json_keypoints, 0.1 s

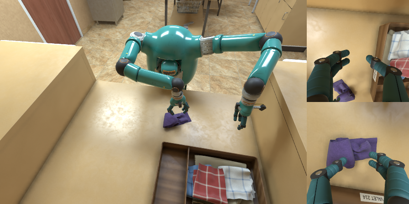R 418 107 83, -4 10 -99, -43 90 11, 52, tips 0 -35 145, 12 34 147, -12 34 147. L 491 419 162, 13 7 -99, 99 -1 13, 39, tips 0 29 146, 12 -28 147, -12 -28 147. Base. Camera 1010 120 878, -62 -17 -77, -22 98 -5
{"right": {"points": [423.2, 95.6, 202.5, 433.6, 74.9, 79.3, 402.4, 139.8, 87.1], "thumb": [0.0, -35.4, 145.3], "index": [11.5, 34.1, 146.6], "middle": [-11.5, 34.2, 146.6]}, "left": {"points": [476.1, 410.5, 280.7, 520.6, 418.6, 165.7, 461.8, 418.9, 158.2], "thumb": [0.0, 28.7, 145.6], "index": [11.5, -27.8, 146.7], "middle": [-11.5, -27.6, 146.9]}, "base": [0.0, 0.0, 0.000]}

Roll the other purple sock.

{"right": {"points": [439.0, 63.4, 217.8, 443.2, 53.3, 91.2, 408.8, 126.7, 111.8], "thumb": [0.0, -42.4, 145.3], "index": [11.5, 41.1, 146.7], "middle": [-11.5, 41.2, 146.6]}, "left": {"points": [476.2, 410.2, 280.8, 520.8, 418.4, 165.7, 461.7, 418.7, 158.3], "thumb": [0.0, 28.2, 145.5], "index": [11.5, -28.2, 146.7], "middle": [-11.5, -27.0, 146.9]}, "base": [-0.1, 0.0, 0.000]}
